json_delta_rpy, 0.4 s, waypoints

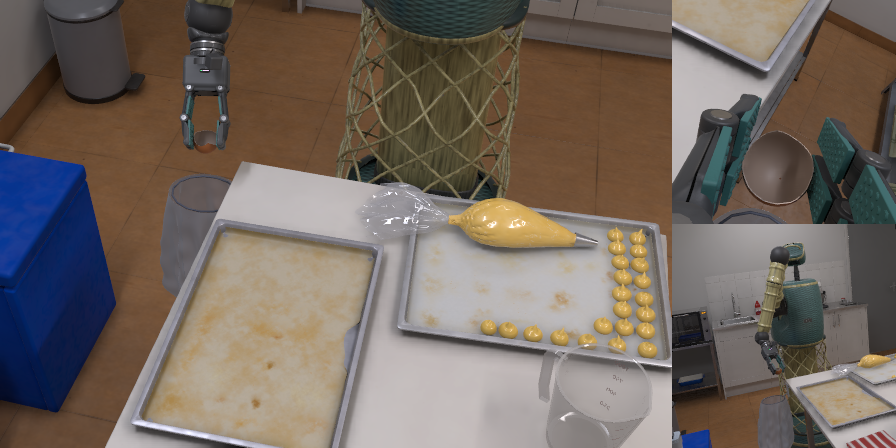R 661 -345 945, 75 17 -64, 23 -97 1, 45. Camera 1821 151 1975, -69 -15 -71, -23 97 2

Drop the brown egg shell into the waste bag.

{"arm": {"position": {"x": -52.4, "y": -33.5, "z": -59.4}, "rotation": {"roll": 0.1, "pitch": 0.2, "yaw": 0.2}, "grip": 0.37}}
